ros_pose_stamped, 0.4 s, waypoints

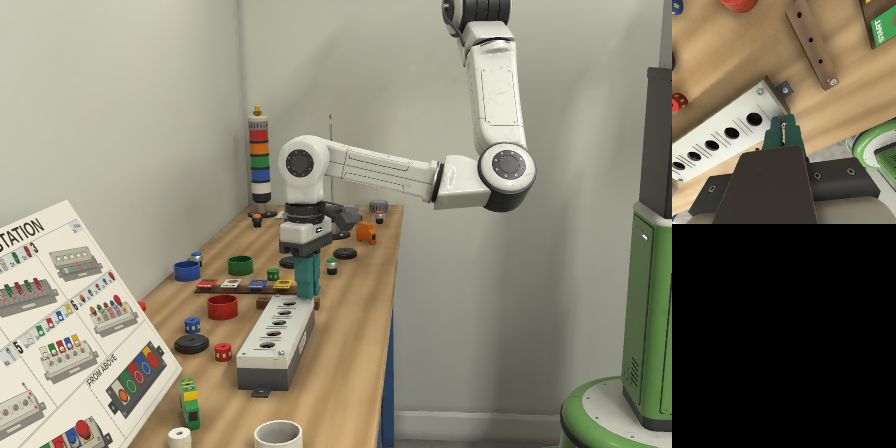R 628 303 66, 1 0 -100, -38 -92 0, 8. Base. Camera 435 1451 459, 12 -97 -23, -99 -12 -3
pose: {position: {x: 0.6280, y: 0.3032, z: 0.0665}, orientation: {x: -0.981, y: 0.196, z: -0.002, w: 0.001}}
gripper: {position: 0.0084}
base: {forward: 0.0000, left: 0.0000, turn_left: 0.000}

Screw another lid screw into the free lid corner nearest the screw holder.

pose: {position: {x: 0.6281, y: 0.3033, z: 0.0661}, orientation: {x: -0.941, y: 0.338, z: -0.002, w: 0.000}}
gripper: {position: 0.0000}
